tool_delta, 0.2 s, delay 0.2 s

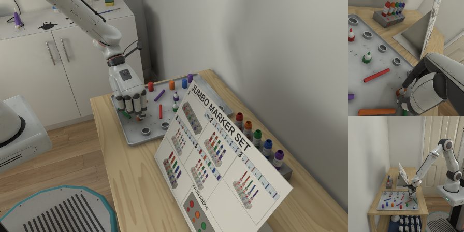R -177 676 848, 0 100 -1, 51 0 -86, 12, tips 21 42 177, 22 90 179, 9 62 105, -14 58 94, -30 55 85. Base. Camera 715, -4 64 77, 100 6 0

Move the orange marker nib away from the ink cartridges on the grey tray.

R500500500500500500489t500507500i501490500m500500499l500500500
